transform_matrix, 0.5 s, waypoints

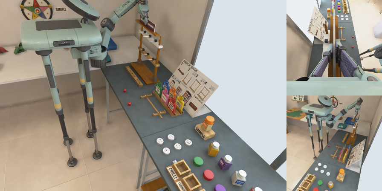R 656 54 1300, 0 -76 -64, -100 0 1, 5. Base. Camera -90 -1319 1772, 39 68 -62, 90 -43 9
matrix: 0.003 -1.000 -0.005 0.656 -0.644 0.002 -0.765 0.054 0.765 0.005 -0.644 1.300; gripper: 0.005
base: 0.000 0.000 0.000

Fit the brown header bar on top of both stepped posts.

matrix: 0.002 -1.000 0.001 0.699 -0.640 -0.002 -0.769 0.055 0.769 0.001 -0.640 1.298; gripper: 0.000
